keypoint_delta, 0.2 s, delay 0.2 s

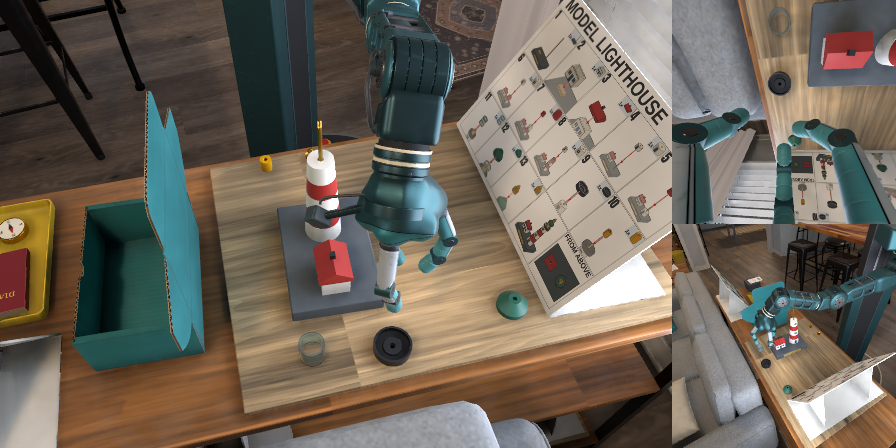R 85 600 385, 16 99 -6, 39 -1 92, 46, tips 0 -54 152, 17 10 153, -17 10 153. Base. Camera 792, 0 80 60, 100 1 0

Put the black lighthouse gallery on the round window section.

R500543500498500496501500504t500499500i501500500m500500500 B500500500
